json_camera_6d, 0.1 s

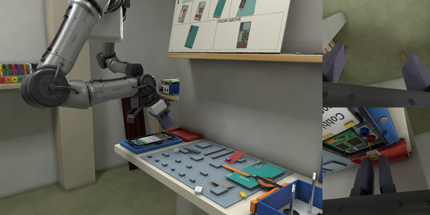R 21 61 970, 50 79 36, -35 -20 92, 12. L -141 -21 1381, -1 98 21, -11 -21 97, 94. Base. Camera 314, 1 -98 -21
{"right": {"position": [0.021, 0.061, 0.970], "rotation": [-0.794, 0.583, -0.173, -0.345, -0.198, 0.917], "gripper": 0.012}, "left": {"position": [-0.141, -0.021, 1.381], "rotation": [-0.993, 0.014, -0.114, -0.115, -0.205, 0.972], "gripper": 0.094}, "base": [0.000, 0.000, 0.000]}

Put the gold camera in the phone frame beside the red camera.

{"right": {"position": [0.015, 0.068, 0.977], "rotation": [-0.787, 0.587, -0.192, -0.368, -0.196, 0.909], "gripper": 0.009}, "left": {"position": [-0.140, -0.021, 1.381], "rotation": [-0.993, 0.014, -0.114, -0.115, -0.205, 0.972], "gripper": 0.094}, "base": [0.000, 0.000, 0.000]}
